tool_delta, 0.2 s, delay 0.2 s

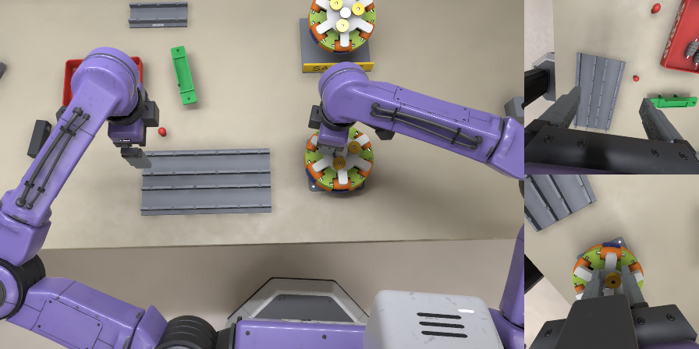R 132 864 329, 0 100 0, 21 0 98, 32. L -216 786 306, 0 100 0, -3 0 100, 94. Base. Camera 963, 0 96 29, 100 0 0

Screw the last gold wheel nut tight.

R500498501500500467500 L500500500 B500500500
